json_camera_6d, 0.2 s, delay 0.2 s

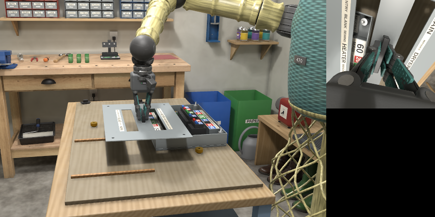R -74 18 1236, -3 95 30, -98 3 -19, 12. Base. Camera 528, 2 -95 -31
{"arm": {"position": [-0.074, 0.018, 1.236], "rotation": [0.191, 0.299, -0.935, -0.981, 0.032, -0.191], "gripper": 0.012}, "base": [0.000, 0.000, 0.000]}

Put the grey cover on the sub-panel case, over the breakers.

{"arm": {"position": [0.009, -0.009, 1.315], "rotation": [0.192, 0.297, -0.935, -0.981, 0.042, -0.189], "gripper": 0.000}, "base": [0.000, 0.000, 0.000]}
